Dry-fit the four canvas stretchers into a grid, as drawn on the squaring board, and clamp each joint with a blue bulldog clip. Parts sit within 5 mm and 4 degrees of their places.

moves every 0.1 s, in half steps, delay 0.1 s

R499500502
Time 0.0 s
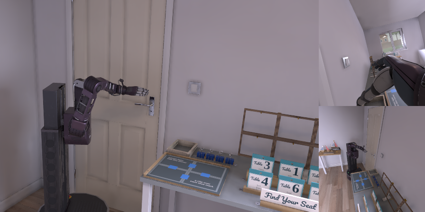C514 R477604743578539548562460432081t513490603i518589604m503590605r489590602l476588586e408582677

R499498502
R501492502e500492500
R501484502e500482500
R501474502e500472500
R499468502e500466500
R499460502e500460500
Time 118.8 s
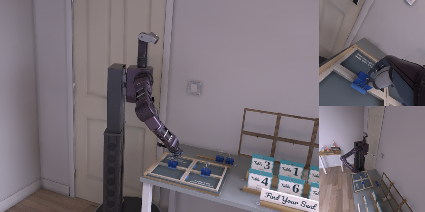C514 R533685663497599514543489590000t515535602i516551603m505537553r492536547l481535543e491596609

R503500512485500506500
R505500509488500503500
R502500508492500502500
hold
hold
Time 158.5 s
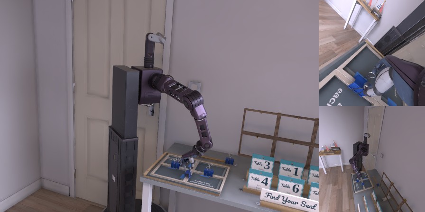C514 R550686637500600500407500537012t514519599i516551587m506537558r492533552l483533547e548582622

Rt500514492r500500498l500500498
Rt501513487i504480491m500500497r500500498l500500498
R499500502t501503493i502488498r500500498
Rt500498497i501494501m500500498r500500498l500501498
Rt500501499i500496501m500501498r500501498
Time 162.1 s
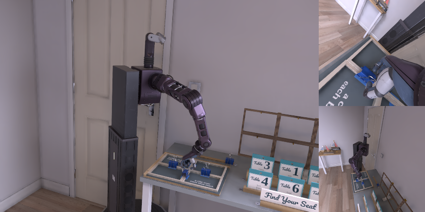C514 R553688636511599496407512536004t514528588i515555587m505535558r492534553l482533548e547581621

Rt502510496i502487496m500500498r500500498l501500498
Rt501505498i501491499m500501499r500500498l500500498
Rt501501500i501495501m500502500r500500498l500500498
Rt500496502i500499502m500502500r500500498l500500498
Rt500494502i500501502r500500498
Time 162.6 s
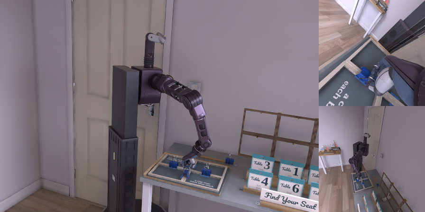C514 R553688636511599496408512536000t515534587i516548588m505535553r492534551l482533545e547581621

Rt499494502i499503502m500502500r500500498l500501498
R501500502t500494502i499504502m500501501l500500499
R504500501t499491502i498509502m500501504r500500502l500500501
R508500500t499488501i498515502m500502506r500500505l500499504
R510498499t498487501i497516502m500500506
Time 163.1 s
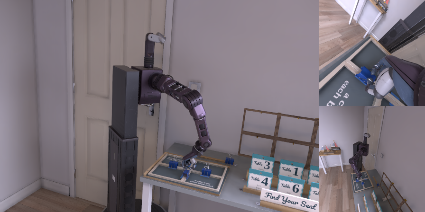C514 R554688636511599495407512536011t513522590i515555590m505537556r492533551l482533545e548581621

R508498500t500489501i498514502m500500504
Rt500495500i498508500m500500505r500500502l500500501
Ri499506500l500500501
R499500502m500500502l500500501
Ri499502500r499500501l500500502
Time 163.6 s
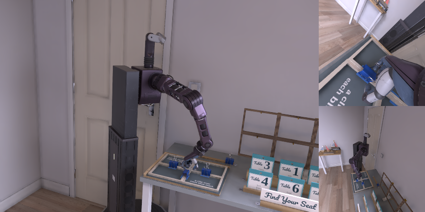C514 R555688635511599495407512536028t513512591i513569591m505537562r492533554l482533548e548582621

hold
R498498501499500498500i499501501
R495494497494500487500i500500501
R493490496490500474500
R489486497486500467500i500499501
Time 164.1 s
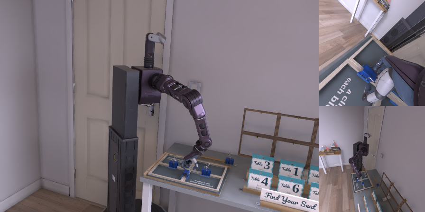C514 R554687635522597491409524535028t513512590i513569592m505537562r491533555l482533550e545579619

R488486501486500465500
R489488505486500465500i500498500
R488488508489500468500
R490492509494500479500
R491496507
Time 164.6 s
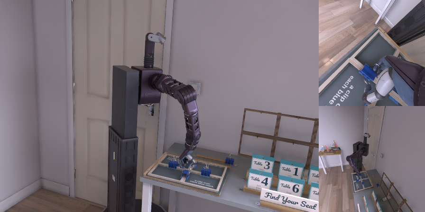C514 R553684635544588483418548532027t513512590i513567592m505537562r491533555l482533550e538574616

R493498504
R491498505
R484500509
R475500514
R467500516
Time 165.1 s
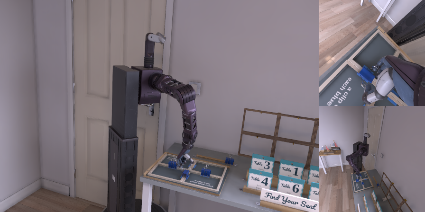C514 R549684637545588483418548532027t513512590i513567592m505537562r491533555l482533550e537574616

R465498516
R476498511
hold
R499500502
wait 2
R495482504t500493505i500510508
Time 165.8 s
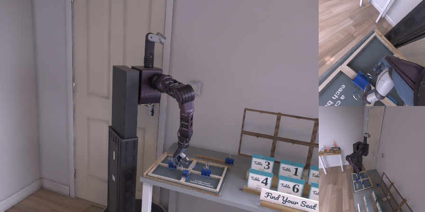C514 R545684638545588483418548532027t513512590i513567592m505537562r491533555l482533550e537574616

R493462506t500488512i499518513
R504442513502502499500t500482512i500520509
R519436524505502503500t501484507
R540448538512508505500
R554470551519512509500t499496499
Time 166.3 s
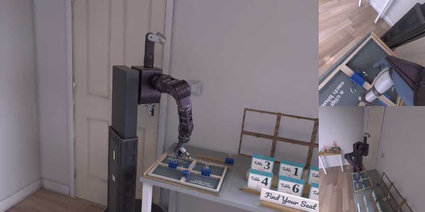C514 R547672642543589485418546535059t514491604i513589603m505537562r491533555l482533550e530566614

R567488558524514510500
R572500563526514511500t499499500
R576510568526514509500
R578518569525514507500
R578528569524514505500
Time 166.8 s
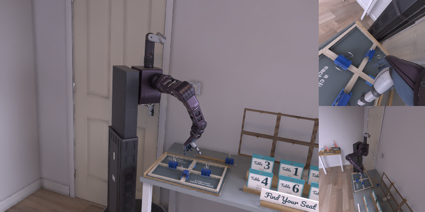C514 R563672656535594498420531552061t513490603i513589603m505537562r491533555l482533550e540574617

R577536565524514505500
R572544561522512504500
R561550551520510503500
R542554538513508501500
R526556526506504500500
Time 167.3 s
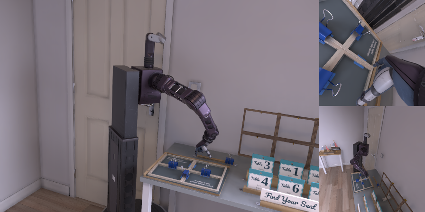C514 R580682671531594512425517564061t513490603i513589603m505537562r491533555l482533550e555586627

R511554518
R501552512
R497538511
R495526512
R494510516
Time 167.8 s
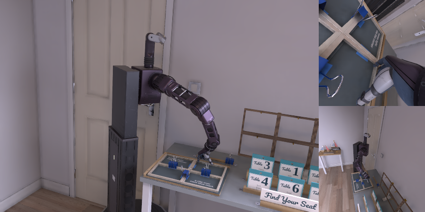C514 R583694674532594514426516565061t513490603i513589603m505537562r491533555l482533550e560594632

R495504518
R495498520
R495498518
hold
hold
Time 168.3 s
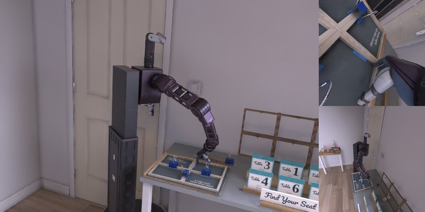C514 R582695678532594513426516565059t513490603i513587604m505537562r491533555l482533550e561595633

R499500504
Ri499504499
hold
Ri499505498
hold
Ri499505497
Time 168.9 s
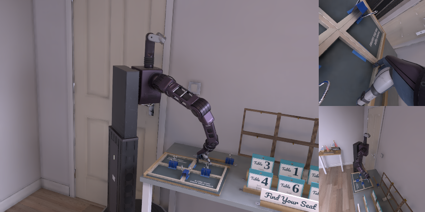C514 R582695678532594513425516565059t513490603i514586605m505537562r491533555l482533550e561595634

Ri499506497
Ri498505498
Ri498504499
Ri498502499
Ri498501499
Ri498500500
Ri499499500
Ri499498501
Ri499497501
hold
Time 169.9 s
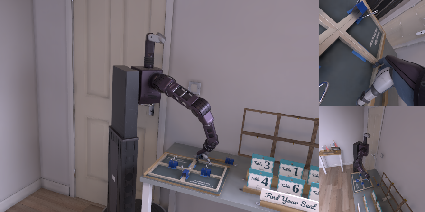C514 R582695678532594513425516565058t513490603i513584605m505537562r491533555l482533550e561595634

Ri498496501
hold
hold
hold
hold
Ri499500499
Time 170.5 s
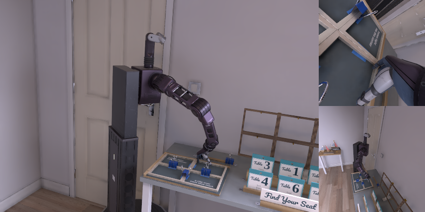C514 R582695678532594513425516565056t513490603i513581606m505537562r491533555l482533550e561595634

Ri499501499
Ri499502499
hold
Ri500501500
hold
Ri499500500
Ri499500500
hold
hold
hold
Ri500499500
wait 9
Ri500505499
Ri500508499
Ri500509498
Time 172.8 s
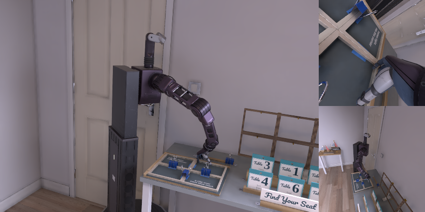C514 R582695678532594513426516565057t513490603i513583605m505537562r491533555l482533550e561595634

Ri500508498
Ri499506498
Ri499506498
Ri498506497
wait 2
R497498505i498506497
Ri498507497
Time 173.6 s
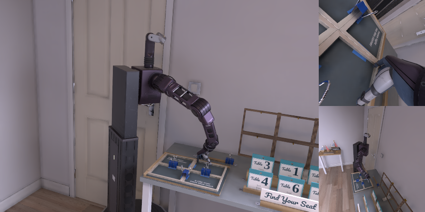C514 R582695678532594513425516565059t513490603i514587605m505537562r491533555l482533550e561595634

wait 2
Ri498508496
Ri497508496
R497496505t500506501i498501499
R500486500t500511499i499491498
R506474492t500514493i499488493
R515452494501506502500t500512487i500487489
R521438502499510502500t500509488i501490488
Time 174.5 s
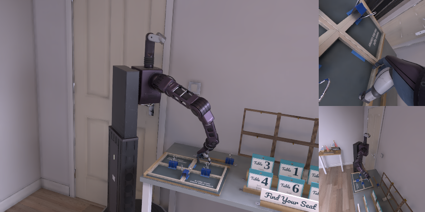C514 R583692677532594513426516565040t513504600i512575601m505537562r491533555l482533550e560592632

R529442513499520504500t499505499i500495499
R530462518498530509500t499499499i499499497
R531478520497538511500t500504499i500497499
R533482520497538511500t501513495i502488495m500500498r500501498l501501498
R532484518499538511500t500502498i500499499m499500500r500501500l501500500
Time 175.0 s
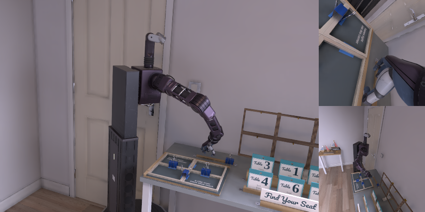C514 R590681680528596505441513580028t513511592i513567593m505537562r491533555l482533550e560588631

R532486518501538510500t500497499m500500501r500500501l500500501
R530488518501538510500i499506500m500500501
R532488518501538510500e514496513
R533488520501538510500
R535490519501538510500
